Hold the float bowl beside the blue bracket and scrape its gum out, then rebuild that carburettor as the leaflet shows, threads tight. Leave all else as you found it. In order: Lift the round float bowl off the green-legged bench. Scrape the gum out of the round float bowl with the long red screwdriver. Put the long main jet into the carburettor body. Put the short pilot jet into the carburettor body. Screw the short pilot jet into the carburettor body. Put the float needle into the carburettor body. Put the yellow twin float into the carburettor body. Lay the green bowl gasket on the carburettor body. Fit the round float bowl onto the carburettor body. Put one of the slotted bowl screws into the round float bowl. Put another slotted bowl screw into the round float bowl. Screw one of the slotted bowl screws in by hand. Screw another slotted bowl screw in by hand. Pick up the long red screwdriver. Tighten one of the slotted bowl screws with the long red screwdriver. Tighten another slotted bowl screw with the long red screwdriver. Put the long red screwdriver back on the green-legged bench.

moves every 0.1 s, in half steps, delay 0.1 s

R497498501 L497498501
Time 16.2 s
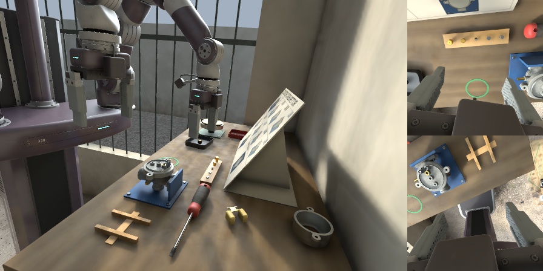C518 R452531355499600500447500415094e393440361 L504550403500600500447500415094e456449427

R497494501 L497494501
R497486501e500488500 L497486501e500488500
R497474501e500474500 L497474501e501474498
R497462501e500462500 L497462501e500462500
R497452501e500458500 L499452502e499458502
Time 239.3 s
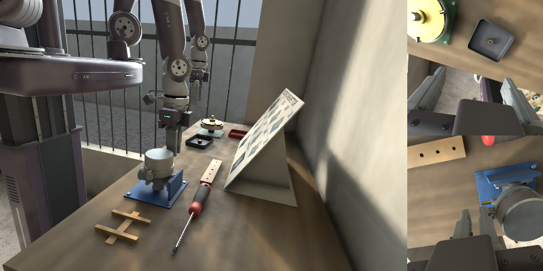C518 R484561386500600500472500404016e462439380 L496539471500600500485500401090e469417463

hold
hold
hold
R499488502 L505498482500500500466
R501478506 L515498461
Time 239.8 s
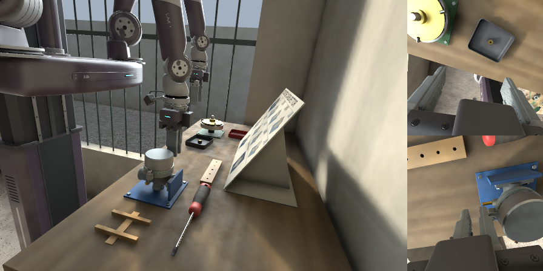C518 R485560386500600500472500404016e461438380 L496539469500600500486500401088e469417462

R502464508 L527498433500498500500
R501454506 L538498407500494500500
R490454483 L545498390498482499500
R476460454500502500500 L546498381498470499500
R461468419500504500500 L541498375498462499500
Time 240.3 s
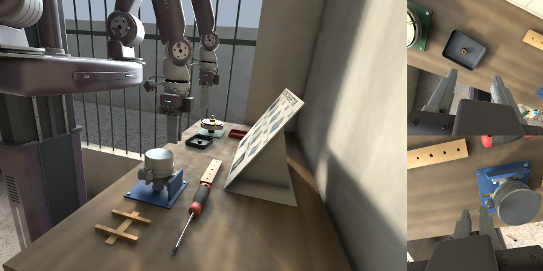C518 R483550383501600500472500404016e456429376 L507539445500600501498501400056e475420448

R447476390500506500500 L530498372498460499500
R444480378500506500500 L520498370497458498500
R439482375499506502500 L510498366496456499500
R439482375499508502500 L506498368496454499500
R439482375497508501500 L504500371497452501500
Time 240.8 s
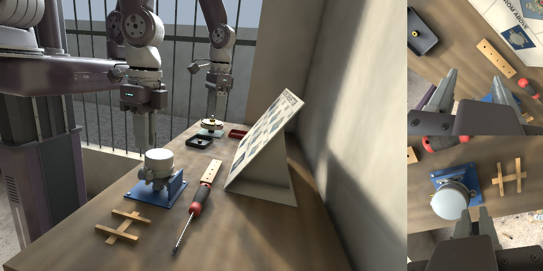C518 R468544352501600502466502406016e446421355 L513539410500600501538501407056e477425428

R437482373496508502500 L504500371497450501500
R439484375496508502500 L504500371497448498500
R442484380496506502500 L500508374497444498500
R447484390497506501500 L491520379497442501500
R458488417 L480538391497444501500
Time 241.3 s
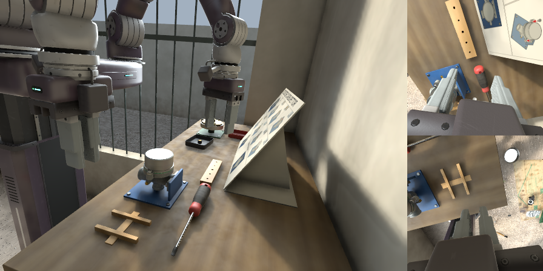C518 R453540319501600502460502408016e434418336 L513541376500600501578501438056e477436409

R470492445498502503500 L469558401498446499500
R485494473 L461572409498454499500
L461576417496466499500
L466572430496480499500
L472566446497490498500
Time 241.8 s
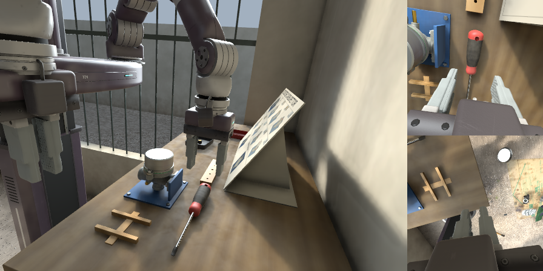C518 R449539312500600501459501409016e431418332 L505558353499600501595501468056e474452396

L481548467
L490528486
L497512498497500501500
hold
hold
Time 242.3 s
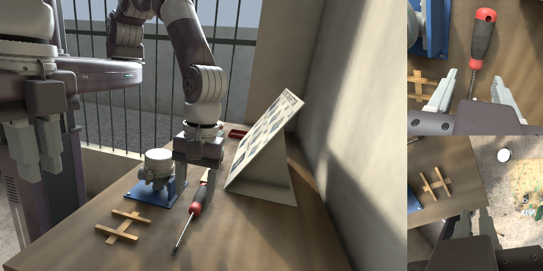C518 R449539312500600501459501409016e431418332 L502567347500600500596500471056e473464390

L499498502
hold
hold
R499498504
R500498507 L499498504
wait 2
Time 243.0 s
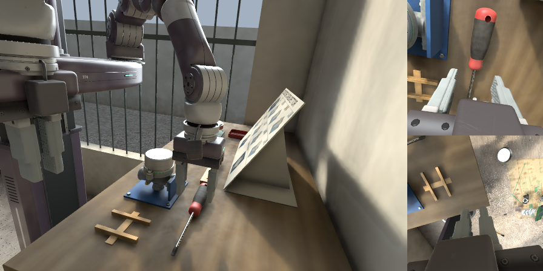C518 R449539312500600501459500409016e431418332 L502567347500600500596500471056e473464390

hold
L500508507
L501522513
L503534517
L504540515500502500500
